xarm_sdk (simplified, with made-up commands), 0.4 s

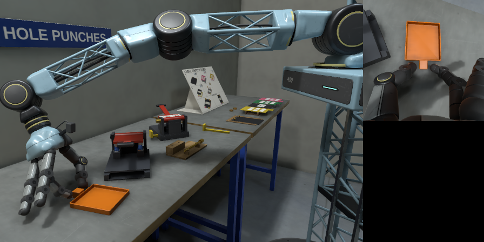R 842 119 30, -48 25 -84, 38 92 5, 33, tips 0 -29 176, 30 124 158, 0 27 178, -30 124 158. Base. Camera 589 745 378, -6 -96 -26, -100 7 -1
arm.set_servo_cartesian([842.3, 118.6, 30.2, 176.3, -32.2, 159.4])
arm.set_gripper_position(184)
arm.move_thumb(0.0, -29.5, 175.7)
arm.move_index(30.3, 123.7, 158.0)
arm.move_middle(0.0, 26.8, 177.9)
arm.move_ring(-30.3, 123.7, 158.0)
base.move(0.0, 0.0, 0.0)

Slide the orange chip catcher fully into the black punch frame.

arm.set_servo_cartesian([840.9, 120.2, 23.9, 176.3, -32.2, 159.5])
arm.set_gripper_position(82)
arm.move_thumb(0.0, -18.6, 174.2)
arm.move_index(30.3, 123.2, 158.0)
arm.move_middle(0.0, 11.9, 174.6)
arm.move_ring(-30.3, 123.2, 158.0)
